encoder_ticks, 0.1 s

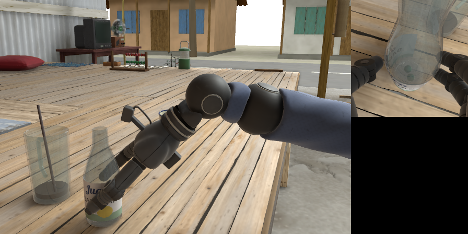R joints 4 7 -36 108 -14 -61 106, 679 164 62, 57 44 -70, 62 -78 1, 81, tips 0 -52 177, 15 51 178, -15 51 178. Torso joints 716. Camera 175 495 349, 67 -70 -24, -72 -70 0
2097,2123,1639,3279,1886,1355,3249,81,0,-52,177,15,51,178,-15,51,178,716

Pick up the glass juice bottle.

2097,2123,1639,3280,1888,1356,3248,81,0,-53,177,15,52,178,-15,52,178,716
